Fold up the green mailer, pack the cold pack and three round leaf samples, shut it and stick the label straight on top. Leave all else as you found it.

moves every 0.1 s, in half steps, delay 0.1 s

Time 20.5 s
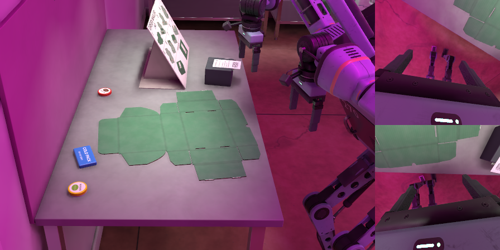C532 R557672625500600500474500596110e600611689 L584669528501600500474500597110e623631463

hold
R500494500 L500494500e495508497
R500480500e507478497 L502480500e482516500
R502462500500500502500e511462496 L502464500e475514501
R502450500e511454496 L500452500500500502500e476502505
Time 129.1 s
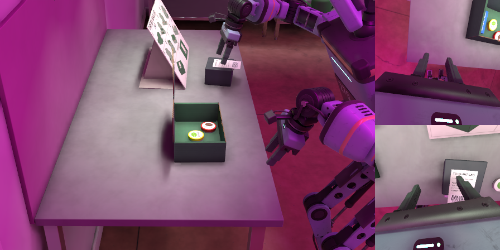C532 R536687672471596496486499599085e615653717 L558684502463591520506480598040e627647432

R524510613500496500500
R523524611500496498500
R523534611500494498500
R521536608500494500500
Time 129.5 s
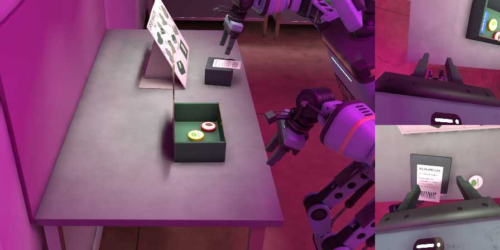C532 R541688694472596495483500599085e631646720 L558684502463591520506480598040e627647432

R523538609502494500500e534490503
R524536605502494500500e520498502
R518530585500496500500
R512522562500496500500
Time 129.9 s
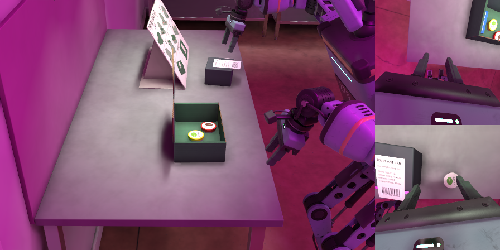C532 R546697721473596494478500597085e638644721 L558684502463591520506480598040e627647432

R506512530
hold
R500500500
hold
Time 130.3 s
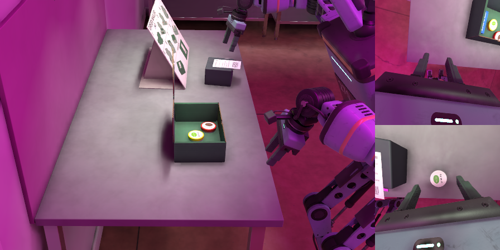C532 R547700729473596493476500597085e639644721 L558684502463591520506481598040e627647432

R500502500
R498516500
R496532499
R494550499
R494562499500500500493
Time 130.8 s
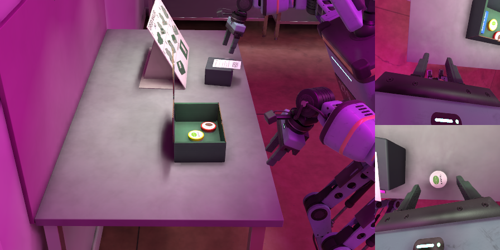C532 R547704729473596493476500597085e638644721 L558684502463591520506481598040e627647432

R496560499
R498548500500500500491
R500532500
R500518500
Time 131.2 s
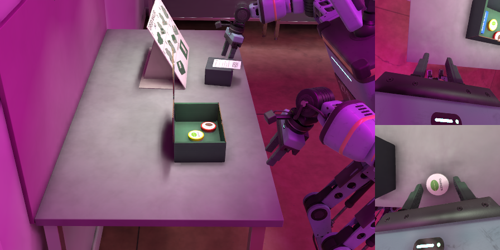C532 R546716729473596493476500597071e636646721 L558684502463591520506481598040e627647432

hold
hold
R500498502500502500480
hold
